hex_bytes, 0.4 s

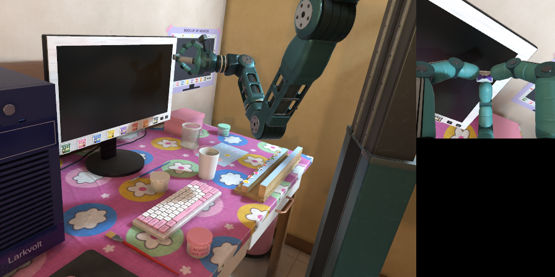R -94 147 1167, -88 -2 47, 47 1 88, 18, tips 0 -18 137, 14 8 136, -15 8 137. Base. Camera 548, 4 36 93, 99 -11 0

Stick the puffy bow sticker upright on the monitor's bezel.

9EA6669DD77A819CA3FB8800800800800800800800800800800800800
